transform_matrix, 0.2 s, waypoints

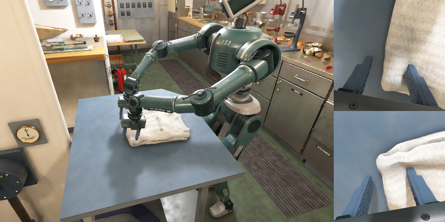R 606 -92 847, 23 1 -97, -97 0 -23, 52. L 607 102 848, 24 0 -97, -97 -2 -24, 52. Base. Camera 652 917 1490, -24 -82 -52, -96 28 0
right matrix: 0.006 -0.972 0.233 0.606 -1.000 -0.004 0.008 -0.092 -0.007 -0.233 -0.972 0.847; gripper: 0.052
left matrix: 0.018 -0.970 0.243 0.607 -1.000 -0.019 -0.004 0.102 0.009 -0.243 -0.970 0.848; gripper: 0.052
base: 0.000 0.000 0.000

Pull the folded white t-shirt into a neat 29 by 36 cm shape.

right matrix: 0.007 -0.974 0.228 0.605 -1.000 -0.006 0.006 -0.092 -0.005 -0.228 -0.974 0.843
left matrix: 0.017 -0.971 0.238 0.606 -1.000 -0.018 -0.002 0.102 0.007 -0.238 -0.971 0.845; gripper: 0.053
